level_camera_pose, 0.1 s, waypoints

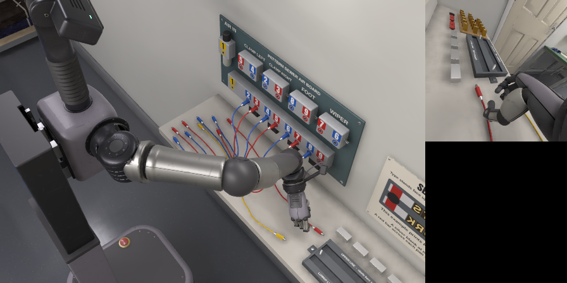R 233 1237 700, 35 93 -3, -17 4 -99, 11, tips 14 22 91, 14 56 92, 5 36 63, -8 34 55. Base. Camera 1269, -3 77 63, 100 4 0
R558809425535593497483504401011t500500500i500500500m500500500r500500500 B500500500

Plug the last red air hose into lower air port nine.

R558810424530595490468501405011t500501500m500500499r500500499 B500500499
